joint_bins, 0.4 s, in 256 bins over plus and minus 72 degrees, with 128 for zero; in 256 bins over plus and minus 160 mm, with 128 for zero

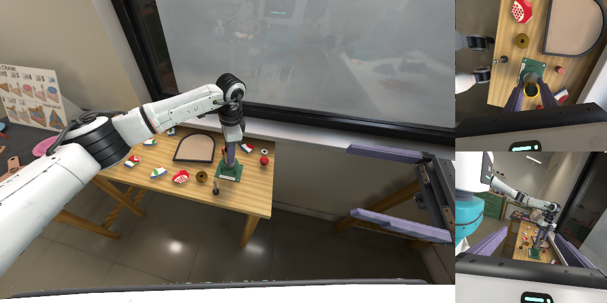R joints -24 31 48 123 -50 89 -70, 299 -264 1064, 34 94 -7, 93 -33 19, 128. L joints 77 3 -78 67 -106 95 161, 512 -18 885, 0 0 -100, 99 15 0, 36. Torso joints 360. Base. Camera 148 -2 1326, 66 -2 -75, -2 -100 0

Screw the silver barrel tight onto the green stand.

128 128 128 128 128 128 128 255 131 129 123 128 133 125 59 53 128 128 128 128
